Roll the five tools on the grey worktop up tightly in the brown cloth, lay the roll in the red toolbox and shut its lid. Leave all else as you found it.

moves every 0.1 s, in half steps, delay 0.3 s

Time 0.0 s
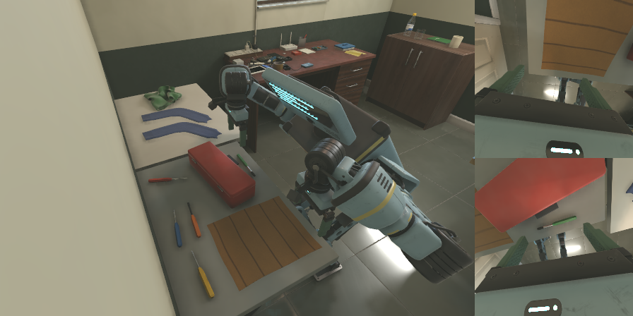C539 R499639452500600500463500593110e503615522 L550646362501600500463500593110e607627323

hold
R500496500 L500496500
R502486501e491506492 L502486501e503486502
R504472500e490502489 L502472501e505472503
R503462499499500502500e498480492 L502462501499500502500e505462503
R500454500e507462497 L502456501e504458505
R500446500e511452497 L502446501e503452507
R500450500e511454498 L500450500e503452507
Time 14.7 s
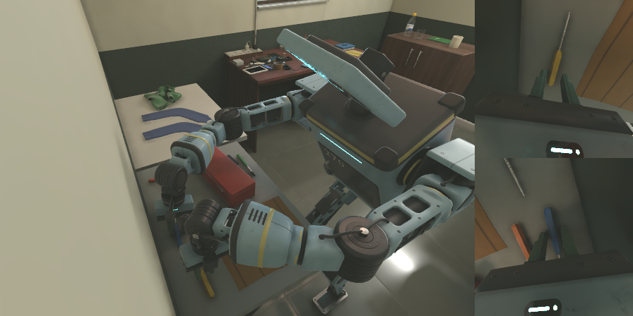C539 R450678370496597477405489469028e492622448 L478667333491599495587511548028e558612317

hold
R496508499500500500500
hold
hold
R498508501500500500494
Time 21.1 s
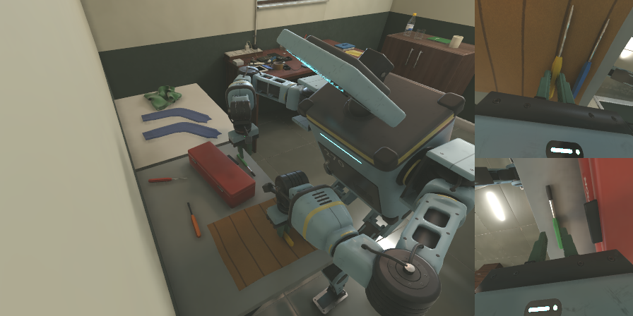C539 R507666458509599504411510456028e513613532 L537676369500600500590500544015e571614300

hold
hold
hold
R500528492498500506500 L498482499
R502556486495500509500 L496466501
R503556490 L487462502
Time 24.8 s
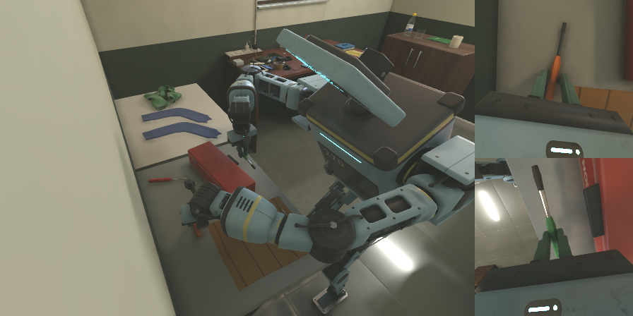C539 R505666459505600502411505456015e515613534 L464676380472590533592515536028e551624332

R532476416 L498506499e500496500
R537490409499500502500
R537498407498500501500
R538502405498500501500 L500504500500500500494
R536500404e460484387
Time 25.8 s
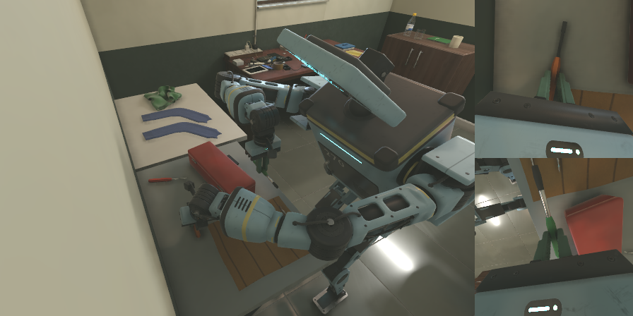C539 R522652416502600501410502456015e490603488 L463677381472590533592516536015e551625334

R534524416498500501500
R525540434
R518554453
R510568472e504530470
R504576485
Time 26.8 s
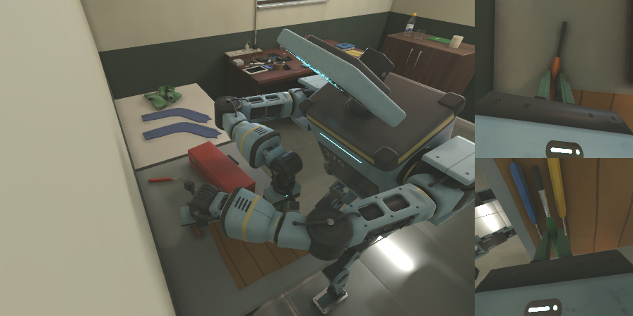C539 R534674386500600500410501456015e492611449 L463677381472590533592516536015e551625334

hold
hold
R500500500
hold
hold
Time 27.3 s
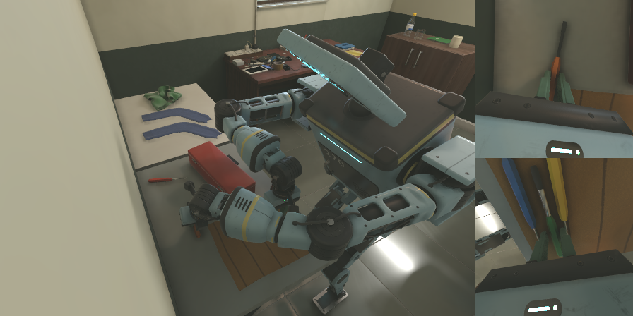C539 R534678386500600500410500456024e492614449 L463677381472590533592516536015e551625334

R500470500 L509486492
R498438499 L519466485
R491416504 L538454477
R481410509 L557458475501498498500
R462422518502490501500e496450534 L574470473504496495500
R440444527503480503500e492466550 L588482475505496491500
R421466536503472503500e489484561 L596492477505496491500
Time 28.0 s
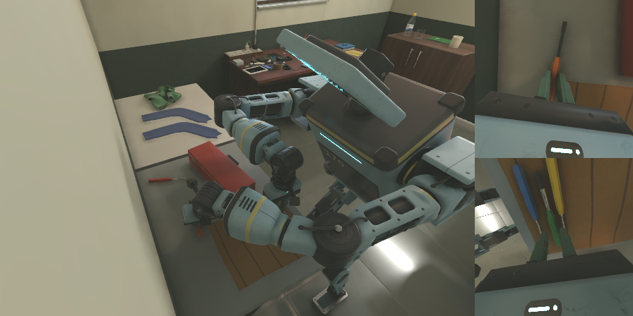C539 R533666386500600500410500456024e491608450 L468672378472590533592516536015e553622327

R407484542503468505500 L595496479502498492500
R402496545505468505500 L598500478503498490500e556496437
R400500544505470505503 L598502478505496491500e561496438
R402500543503470505500 L598502478505496491500
R402500545503468505500 L595506479503496490500
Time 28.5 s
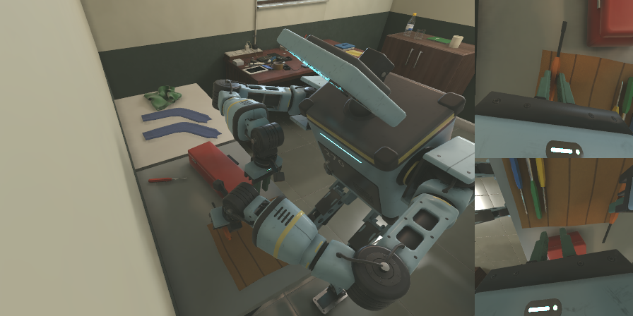C539 R516653394497600501421498439024e489601465 L491667371475591534591510540015e567621306

R400500544505468505500 L588514482502498492500
R400500544504470507500 L578520483504498493500
R402500543502470507500 L553524488
R402500543503468505500e506500537 L529526494
R400500544503468505500e507498533 L511530497
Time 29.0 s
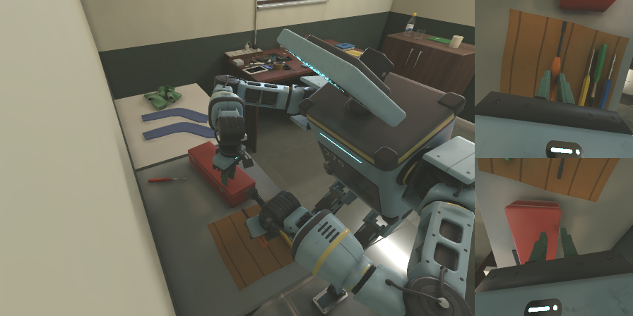C539 R488652407492600502442497418027e489604482 L517668365480591536590503543015e583622291

R401500542503468505500e505498524 L502528499
R401500542505468505500 L501520498
R401500542502468507500 L502514501498500499510
R402500543502470507500 L500506500
R404502543503468505500 L500502500500500500500
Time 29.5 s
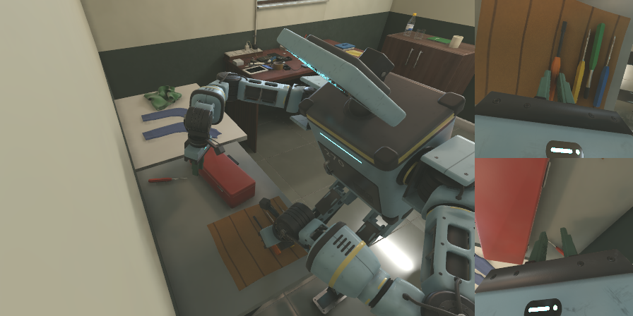C539 R461652419486599502469497405027e491604491 L525675363482591537590500544015e590625288

R410512537503466505500
R425524530502470507500
R445536520501482504500
R463546514
R481552507499498502500e500516500
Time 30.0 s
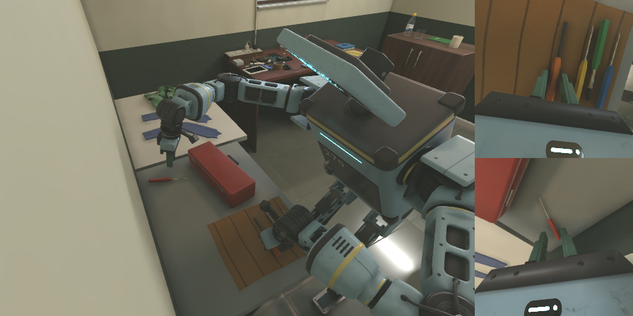C539 R435654431482598500499499400027e491607492 L525677363482591536590500544025e590626288

R494552500
R499530498
R501510498
hold
hold
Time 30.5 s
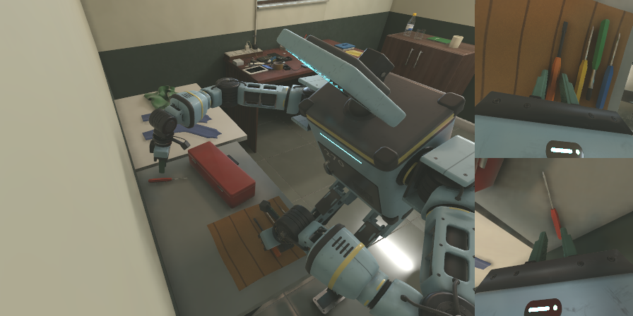C539 R425666435479598498507500400027e490611491 L525677363482591537590500544025e590626288

R492528491500498500500 L506482493
R485554485500496500500 L512464487e513476489
R488554490 L525462486499500498500e518472487
R490538497 L542468491495500496500e520472487
R496522499 L560476494483500493500
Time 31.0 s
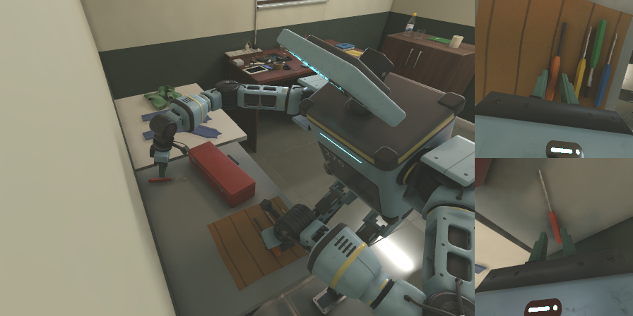C539 R424671434479598498508500400027e490613490 L526674362482591536590500544025e590626288

R498508499500498500482 L573484498473500486500
R498502499 L583494501468500482500
R500502500500500500500 L589500502468500482500
R499502502 L584504503470500483500
L574508504473500486500
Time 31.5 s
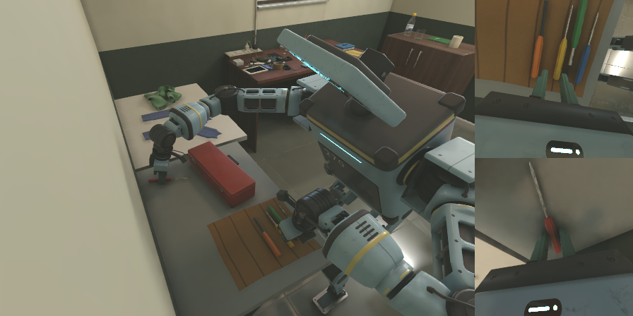C539 R423678433479598498510500400017e489617486 L541667360489597522590500544025e593617285

R500502500500500500494 L551510504484500491500
R500502500 L528512504e495496503
L513508504
hold
L500502500
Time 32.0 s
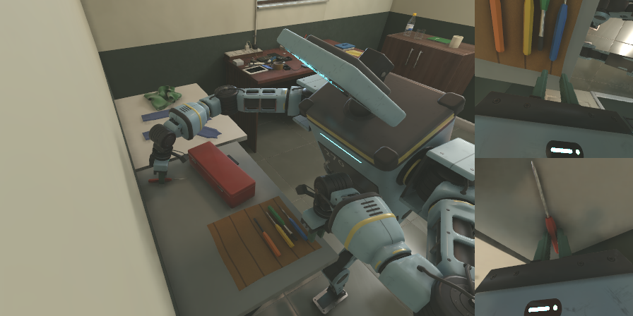C539 R423678433479598498510500400015e489617486 L560669361499600500590500544025e588613288

hold
L500500500
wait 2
R504472501
R508440500
R516412496
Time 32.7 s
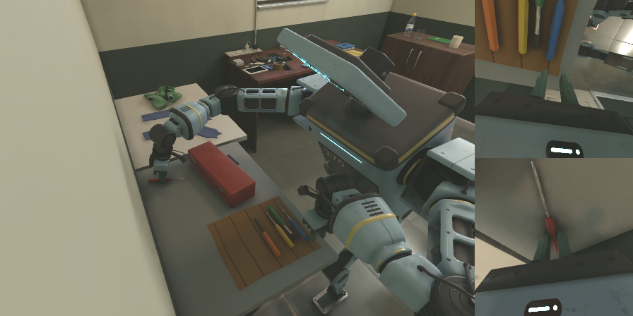C539 R423678433479598498510500400015e490617486 L561670361500600500590500544025e588613288

R529406494500502500500
R544416484500510500500e503456511
R560438473502520501500
R576464461502528501500
R586484454501534498500
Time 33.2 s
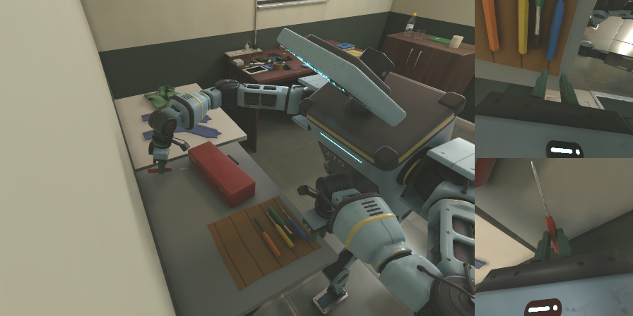C539 R426662432479598498509500400015e490611490 L561670361500600500590500544025e588613288

R591492451499536498500
R593498450500534500500
R595502450500534500500e495488467
R596502446501534498500
R596500448501534498500
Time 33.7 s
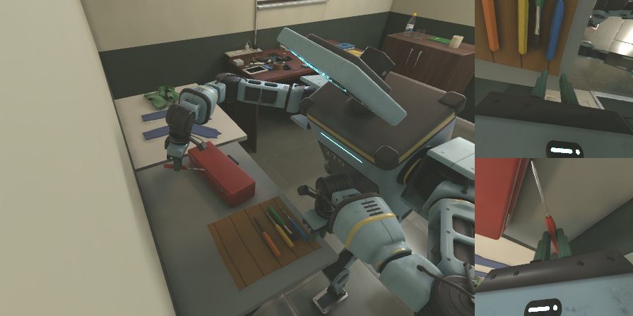C539 R447652421479598503482500402015e490605489 L561670361500600500590500544025e588612288

R596500448500534500500
R593500450500534500500
R593500450500534500500e499490437
R594500448500534500500e503492430
R596500448498534499500e508478429 Le500498500
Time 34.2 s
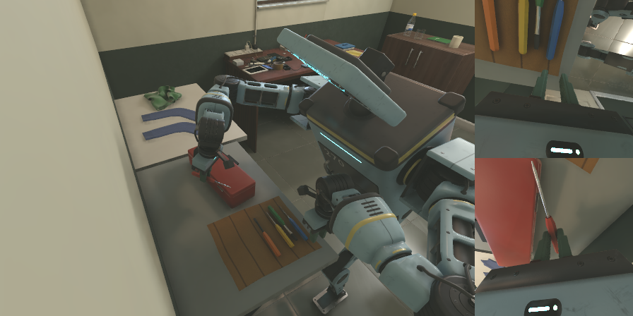C539 R473652407481598510452500412015e489603478 L561670361500600500590500544025e588613288

R596500448498534499500e515468427
R595502450500534500500e518478422
R591510451500536500500e520492423
R584518455498536499500
R567532463498528499500
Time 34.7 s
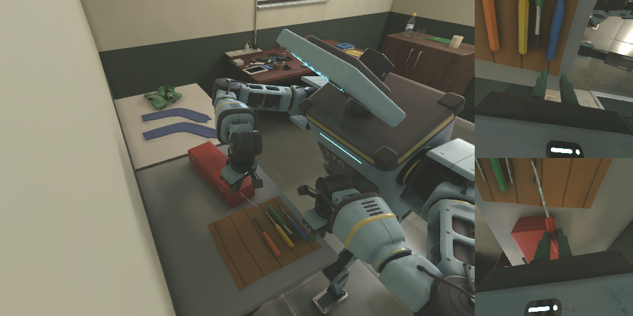C539 R500652393485598515427500432015e491598459 L561670361500600500590500544025e588612288

R551550473501518498500
R532568482501508498500
R518578488498502499500
R507574496e501538490
R504560499e502526492
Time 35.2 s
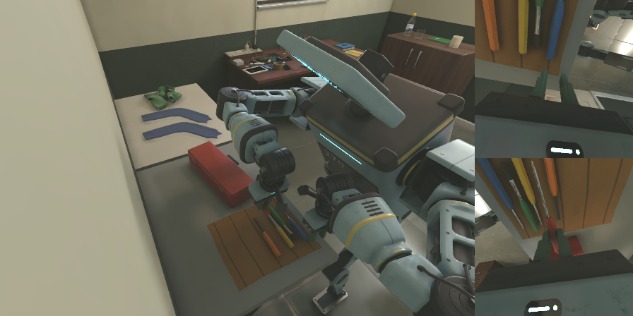C539 R520660382490598519411500455015e495601441 L561670361500600500590500544025e588613288

R500538500
R500518500500500500510
R500504500500500500509
R500500500
hold
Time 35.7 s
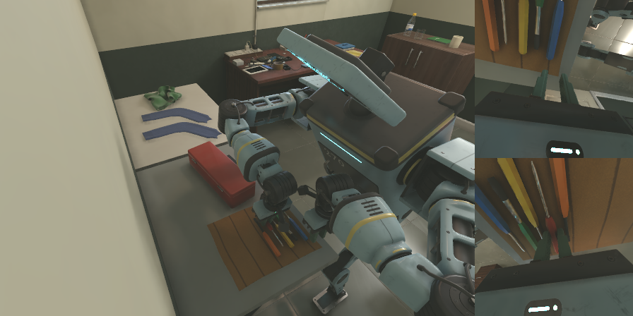C539 R523677380491598519410500456015e496610438 L561670361500600500590500544025e588612288

hold
hold
R501484498
R503468497
R508466502
R511472513
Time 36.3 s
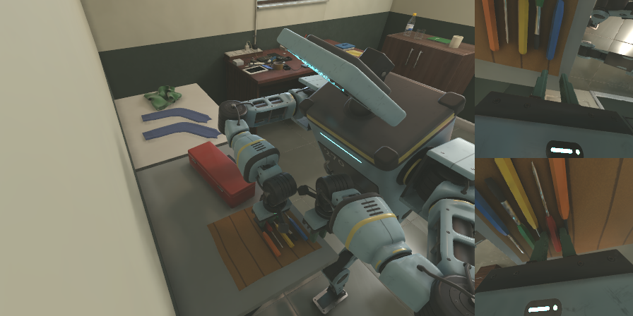C539 R523677380491598519410500456024e496610438 L561670361500600500590500544025e588612288

R516476530495500496500
R524478546489500495500
R533486566485500494500
R538494577484500491500e474500584
R539502582482500489500e479506588
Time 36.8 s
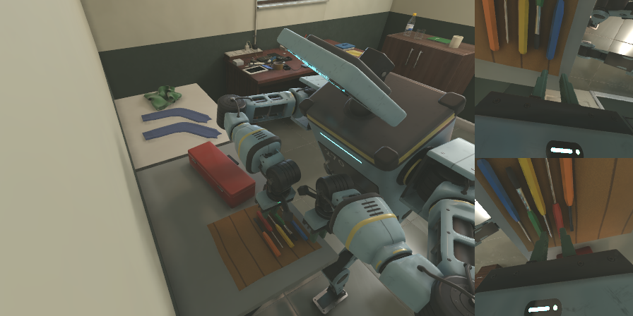C539 R526669384492598516410500456024e495606441 L561670361500600501590500544025e588612288

R536504577484500491500
R524508553491500493500
R513510529
R505510510501500498500
R501504502
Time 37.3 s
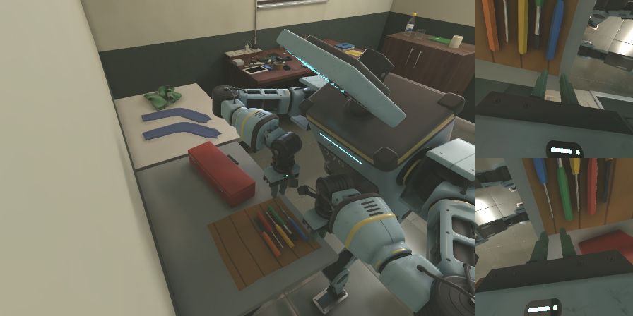C539 R536668404499600500410499456024e489607462 L561670361500600501590500544025e588613288

hold
hold
R500522500 L502522499
R502542501500498500500 L505544497500498500500
R502544501 L505544497
R500532500 L501532498498498499500
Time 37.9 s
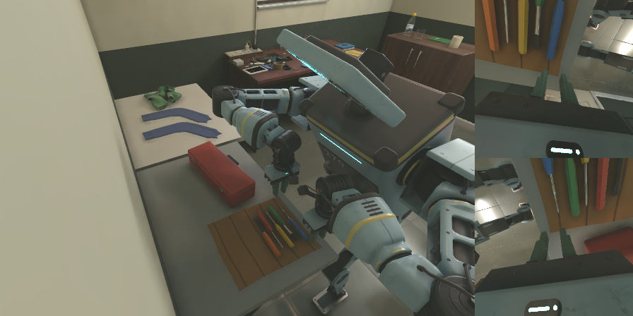C539 R537670407500600500410500456024e489609466 L561670361500600500590500544025e588613288

R502520501 L500520500
R500510500 L500510500
R500504500 L500506500
hold
hold
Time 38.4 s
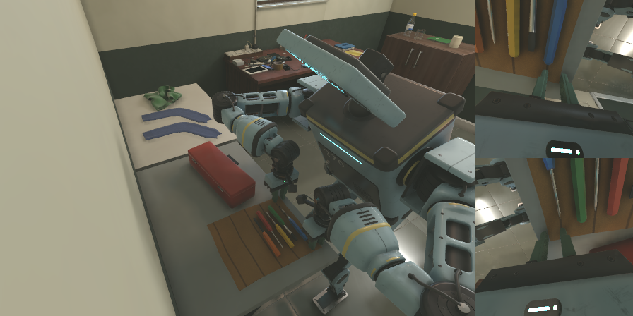C539 R537679407500600500411500455024e488615465 L561679360500600500589500546025e588619288

R497504497500500500493 L496506499502500501492
R493506496500500500490 L492504498502500501490
R491506495500498500490 L491504495500500500490
R491506495501500498493 L491504495500500500493
R491506495501500498495 L491504495500500500493
R492506498 L491504495
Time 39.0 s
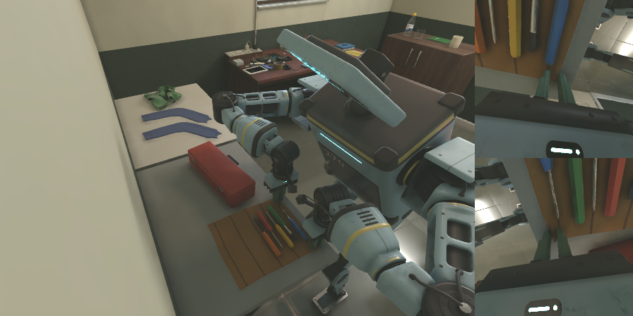C539 R537679406499600500411499455014e488615465 L561679360500600500589500546015e588619288

R492506498 L493504496
R492504498 L495502496500500500495
R494498498 L495496496
R496488499 L497486497
R494474498e502476499 L495472496
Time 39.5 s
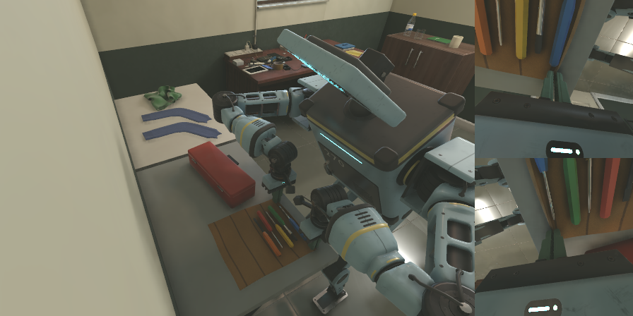C539 R535679405500600500411500454003e488615466 L559679359500600500589500545005e588619288

R493466496 L493466496
R493476496 L493478496
hold
L500498500
hold
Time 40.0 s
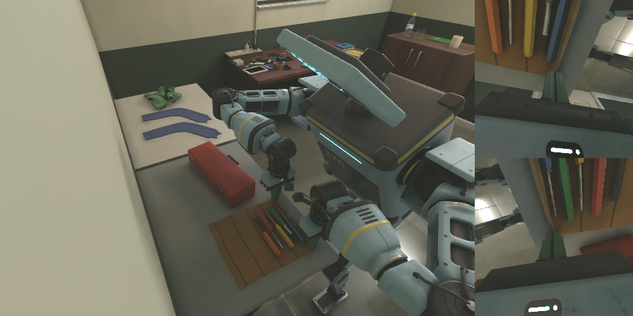C539 R533674405500600500411500454003e488611466 L557674358500600500589500545002e589615288

L500500500
hold
R498498499 L498498499
R491486495 L488484492
R478474490 L473472484
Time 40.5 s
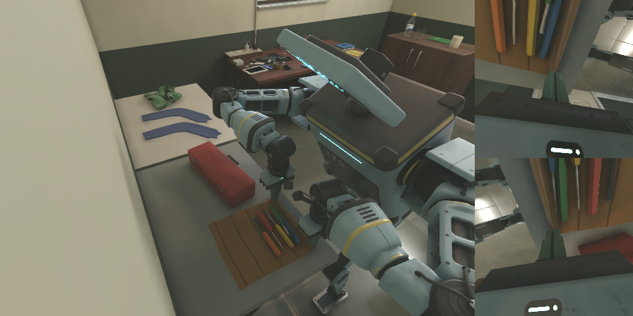C539 R533673405500600500411500454003e488610467 L557673358500600500589500545002e589615288

R465472484 L457472475
R456476479 L446478470e497482503
R449484475 L439488466e495484505
R447494474 L437498465
R446502472 L439508466
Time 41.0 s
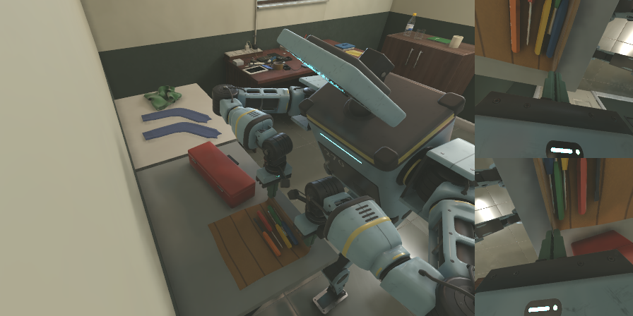C539 R529669402500600500411500454003e488608468 L551668355500600500589500545002e589612287

R446506472 L442518469
R451512476 L451530474
R456520479 L464538479
R466530482 L479540488
R475536487 L490534493
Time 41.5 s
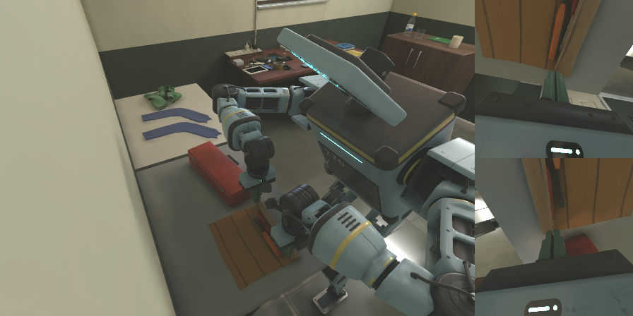C539 R514667395501600500411500454003e489608468 L535668347500600501589499545002e586612289

R482536491 L495520496
R491530495e500508492
R496516499
hold
hold
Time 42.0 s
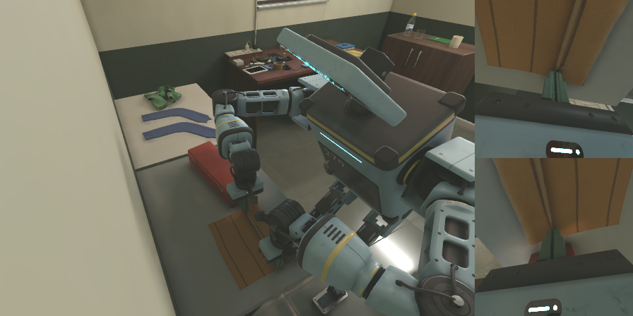C539 R505674390500600500411500454003e489613465 L529677344500600500589500545002e585616290

hold
hold
hold
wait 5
R498498499502500501513 L500500500500500500514
R498494499502500501515 L501494498500500500515
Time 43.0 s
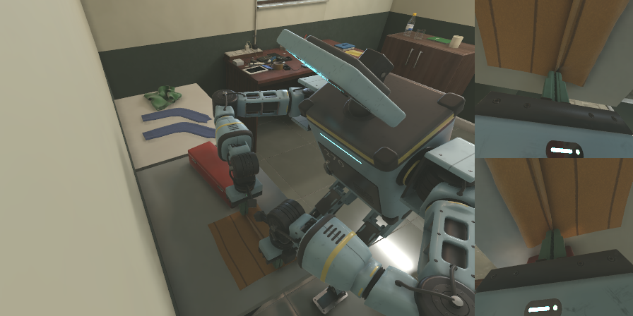C539 R505676390500600499411500454003e489613465 L529677344500600500589500545002e585617290

R496482499 L497480497e498482501
R491468495 L490468497
R484466489 L481468493
R475474485500500500504 L472474488500500500504
R459484478 L459484478
R442492469 L442492469500500500503
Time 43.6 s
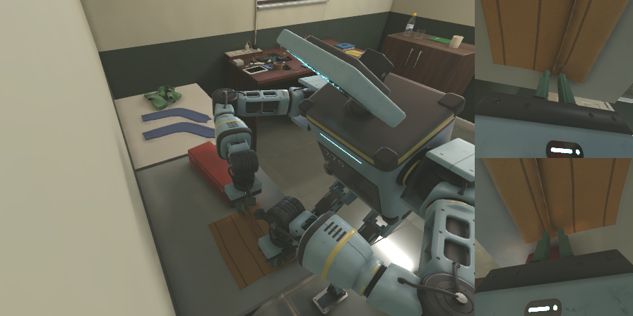C539 R504672390500600500411500454018e489611465 L528673343500600500589500545017e584614290

R430500461 L427500463
R422506459500500500504e506502464 L422504459e463498529
R429506463 L431506464
R444504471 L446504472
R470504483 L470504483
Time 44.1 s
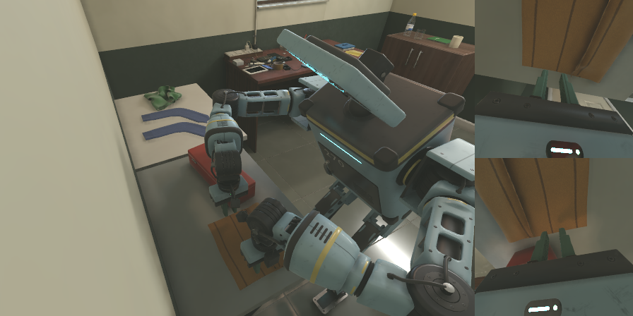C539 R491668383500600500411500454022e489610459 L514669336500600501589500545024e579613294

L489502495498500499503
R500500500
hold
hold
hold
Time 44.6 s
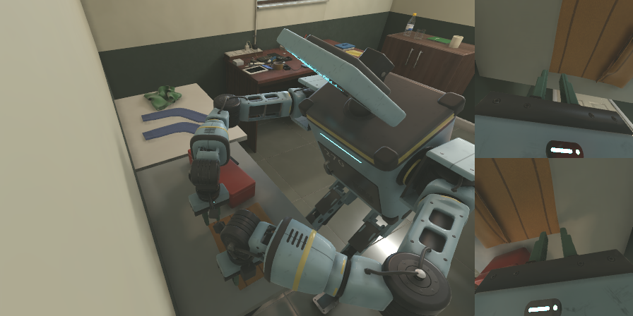C539 R478670377500600500411500454026e491611452 L502670330501600500589499545027e573613299

hold
R497522503 L499522504500498500500
R495542505500498500500 L496542507
R495544505 L496544505
R498532501 L498532501
R500520500 L500520500
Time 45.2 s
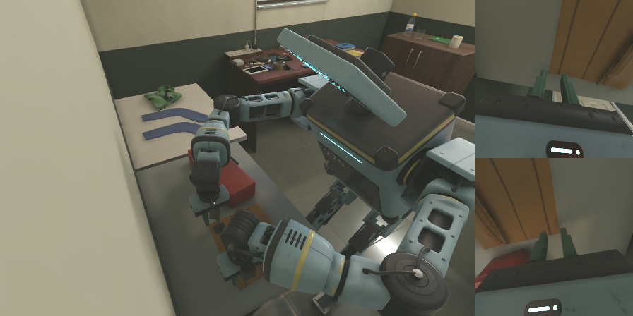C539 R478673377500600500411500454026e491612452 L502673331501600500589499546027e573614299

R501510498 L500510500
hold
R500504500
hold
hold
